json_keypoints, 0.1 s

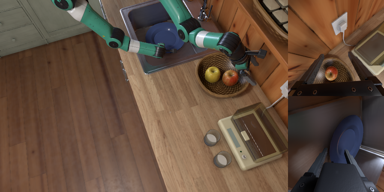R 40 231 794, -57 32 -76, -67 36 65, 56. L 533 455 1118, 25 59 -77, 82 -55 -15, 80. Base. Camera 880 -99 1940, -44 9 -89, 31 95 -6
{"right": {"points": [108.8, 193.3, 884.5, 65.3, 217.6, 768.9, 14.8, 245.0, 818.6]}, "left": {"points": [502.5, 384.9, 1210.3, 573.9, 428.1, 1110.6, 491.6, 482.9, 1125.6]}, "base": [0.0, 0.0, 0.000]}

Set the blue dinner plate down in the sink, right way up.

{"right": {"points": [117.3, 182.0, 933.5, 82.5, 205.7, 810.6, 20.7, 247.3, 876.2]}, "left": {"points": [502.3, 385.2, 1210.4, 573.7, 428.3, 1110.7, 491.4, 483.1, 1125.6]}}
